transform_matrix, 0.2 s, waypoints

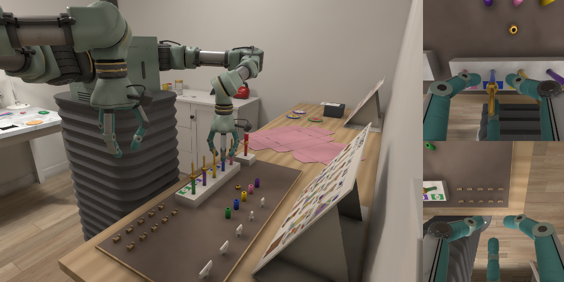R 387 -294 1058, 1 0 -100, -50 -87 0, 35, tips 0 -26 146, 22 13 146, -23 13 146. L 415 97 903, -1 1 -100, 50 -87 -1, 43, tips 0 29 146, 25 -15 147, -25 -15 146. Base. Camera 846 -640 1274, -51 78 -35, 84 54 0
right matrix: 0.867 -0.498 0.007 0.387 -0.498 -0.867 -0.002 -0.294 0.007 -0.002 -1.000 1.058; gripper: 0.035; thumb: 0.000 -0.026 0.146; index: 0.022 0.013 0.146; middle: -0.023 0.013 0.146
left matrix: 0.866 0.500 -0.006 0.415 0.500 -0.866 0.007 0.097 -0.001 -0.009 -1.000 0.903; gripper: 0.043; thumb: 0.000 0.029 0.146; index: 0.025 -0.015 0.147; middle: -0.025 -0.015 0.146
base: 0.000 0.000 0.000

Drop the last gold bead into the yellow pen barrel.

right matrix: 0.867 -0.498 0.008 0.387 -0.498 -0.867 -0.002 -0.294 0.007 -0.002 -1.000 1.058; thumb: 0.000 -0.025 0.146; middle: -0.022 0.012 0.147
left matrix: 0.866 0.500 -0.005 0.414 0.500 -0.866 0.007 0.097 -0.001 -0.009 -1.000 0.914; gripper: 0.042; middle: -0.026 -0.015 0.146
